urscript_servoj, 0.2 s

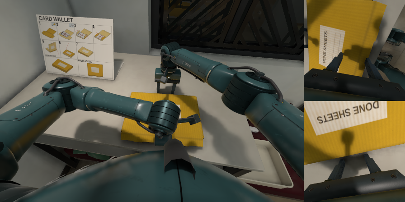R joints 76 -6 -83 36 -102 86 -142, 570 13 22, -5 1 -100, -6 100 1, 59. L joints 65 17 -88 124 -133 101 14, 336 2 49, 33 -3 -94, -94 -6 -33, 66. Torso joints 361. Base. Head 9 49. Camera 105 12 486, 64 10 -76, 15 -99 0
servoj([1.3323, -0.1091, -1.4476, 0.6288, -1.7851, 1.4993, -2.4725]) # right
rq_move(117) # right
servoj([1.1333, 0.3013, -1.5365, 2.1586, -2.3129, 1.7572, 0.2455]) # left
rq_move(101) # left
set_torso([0.361])
set_base([0.000, 0.000, 0.0000])
set_head([0.1492, 0.8617])

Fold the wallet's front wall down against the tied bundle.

servoj([1.3132, -0.0693, -1.4621, 0.7246, -1.7983, 1.4940, -2.4122]) # right
servoj([1.1237, 0.3071, -1.5575, 2.1398, -2.3426, 1.7310, 0.2356]) # left
rq_move(99) # left
set_base([0.000, 0.000, 0.0002])
